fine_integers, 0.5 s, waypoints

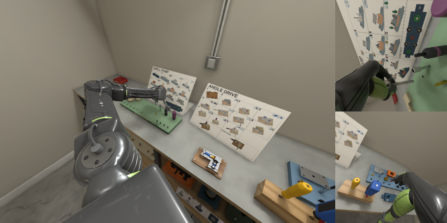R 457 -191 314, 0 0 -100, 100 0 0, 96, tips 15 -12 123, 21 106 124, 4 106 125, -13 107 122, -28 104 102. L 402 704 140, -23 75 -62, -96 -29 0, 0, tips 15 -36 124, 17 -55 126, 6 -45 63, -10 -42 57, -22 -41 52. Base. Head 55 40. Camera 71 72 595, 44 63 -64, 82 -57 0
45682,-19074,31439,-22210,-22201,49,9600,1497,-1204,12306,2110,10565,12424,396,10634,12532,-1253,10669,12162,-2814,10437,10222,40235,70399,13952,-19553,14517,9562,0,1474,-3640,12399,1680,-5481,12558,630,-4472,6346,-1038,-4225,5668,-2182,-4120,5169,0,0,0,9627,6966

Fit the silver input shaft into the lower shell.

45656,-19101,31447,-22205,-22194,19,9600,1492,-1200,12307,2113,10562,12425,393,10631,12533,-1256,10666,12164,-2815,10434,10224,40238,58311,20223,-22687,16762,5445,0,1730,-5160,11904,1927,-4037,12009,631,-4473,6247,-1059,-4254,5657,-2183,-4219,5069,-4,-9,-2,9616,6966
